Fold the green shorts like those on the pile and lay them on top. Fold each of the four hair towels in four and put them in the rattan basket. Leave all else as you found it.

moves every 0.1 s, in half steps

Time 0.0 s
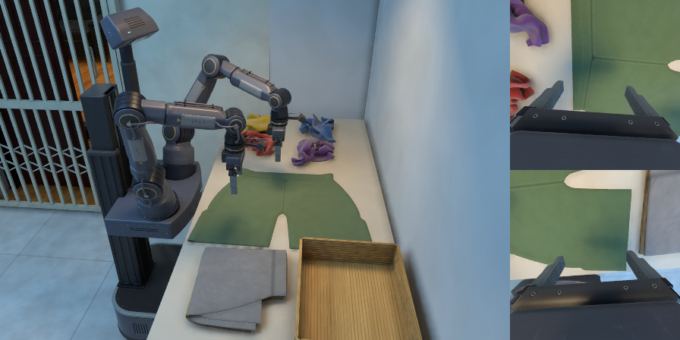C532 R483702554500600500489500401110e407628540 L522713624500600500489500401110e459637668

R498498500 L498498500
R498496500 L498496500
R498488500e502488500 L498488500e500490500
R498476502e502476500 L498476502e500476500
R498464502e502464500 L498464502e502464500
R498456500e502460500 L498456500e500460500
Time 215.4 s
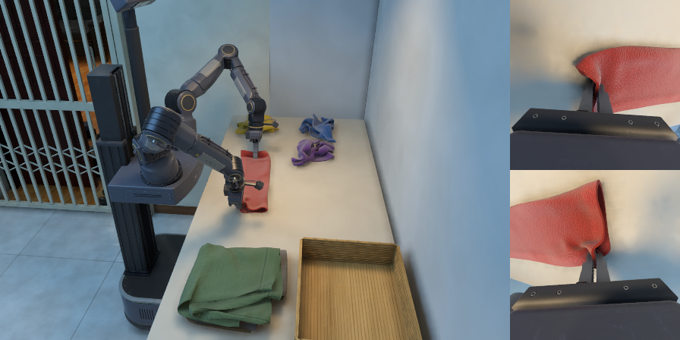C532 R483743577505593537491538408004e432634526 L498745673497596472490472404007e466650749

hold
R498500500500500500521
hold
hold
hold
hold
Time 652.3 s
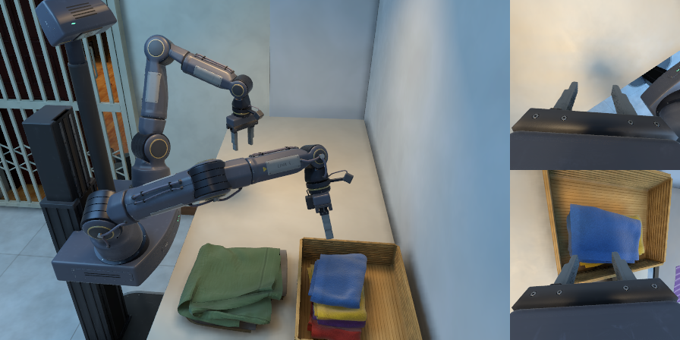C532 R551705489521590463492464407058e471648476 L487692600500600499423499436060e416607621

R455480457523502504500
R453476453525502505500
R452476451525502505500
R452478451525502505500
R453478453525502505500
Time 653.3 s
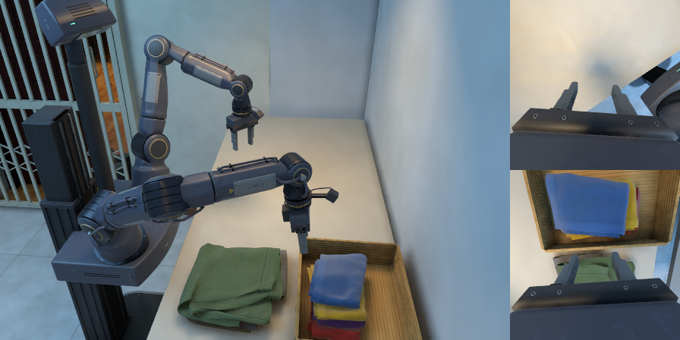C532 R532696468514599498491500400058e450637442 L487691599500600500423500436060e416607621

hold
hold
hold
hold
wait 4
R482494504500502504503
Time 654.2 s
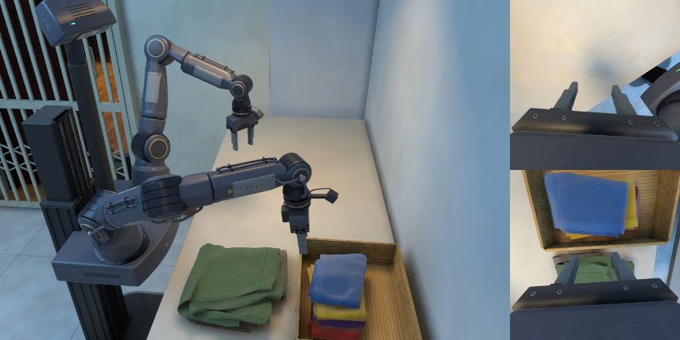C532 R531695468514599499491500400058e450637441 L487691599500600500423500436060e416607621

R466486506501502506500
R453480507501500506500
R445478508501500508505
R436476507501500510500
R433474509501500512500
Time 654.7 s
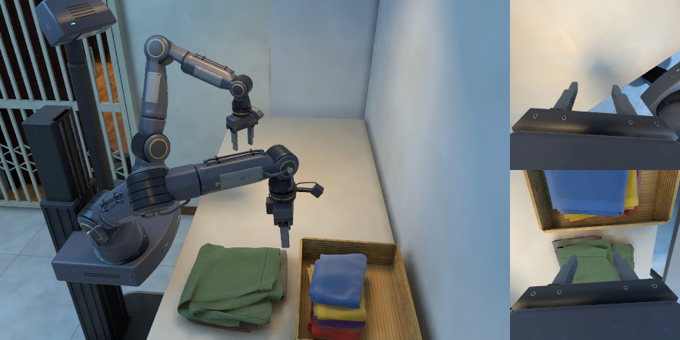C532 R518690470507600499490500400063e443631440 L487691599500600500423500436060e416607621

R427472510501500512500e462478488
R423470511501500512503
R423470511501500512500
R423470511502500514500
R425472510502500514500
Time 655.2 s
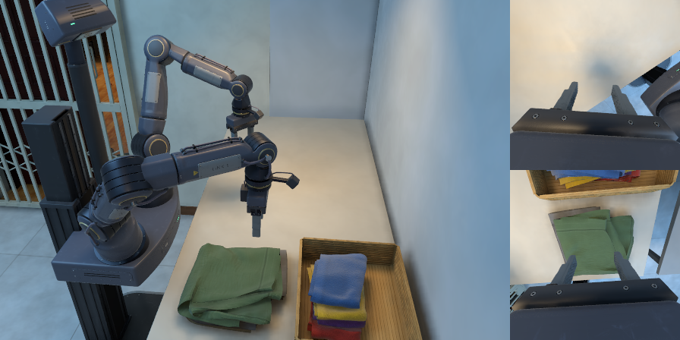C532 R499683473496600500490500400066e432624438 L487691599500600500423500436060e416607621

R429474510501500512503
R435474509501500510500
R441478509501500510500e468484500
R449480508503500510500
R458484505501500508500
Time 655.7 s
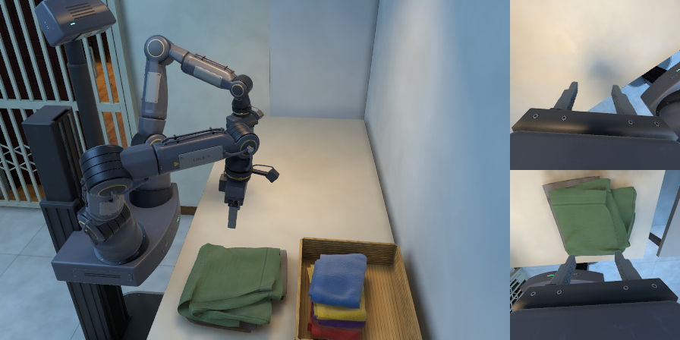C532 R484678476488599502490500401069e422618439 L487691599500600500423500436060e416607621

R474488503500500504500
hold
hold
hold
hold
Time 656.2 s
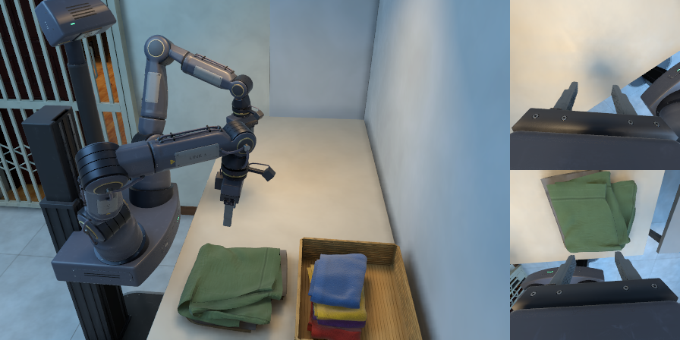C532 R482677476486599502490500400069e420617439 L487691599500600500423500436060e416607621

hold
hold
hold
hold
hold
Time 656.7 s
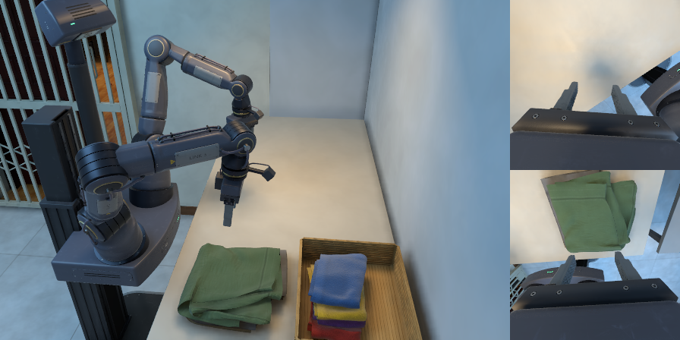C532 R482677476486599502490500400069e420617439 L487691599500600500423500436060e416607621

done
